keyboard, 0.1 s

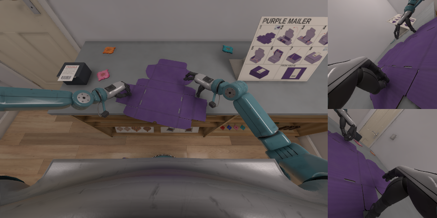R 156 486 384, -26 91 31, -59 -41 70, 96, tips 15 -16 120, 21 106 124, 4 106 125. L -193 498 346, 27 91 31, -58 41 -70, 0, tips 13 -45 121, 23 -49 125, 3 -50 126. Base. Head 0 63. Camera 1280, 0 89 45, 100 0 0

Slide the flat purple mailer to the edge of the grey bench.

L> w8 q1 middle -1 -1 0
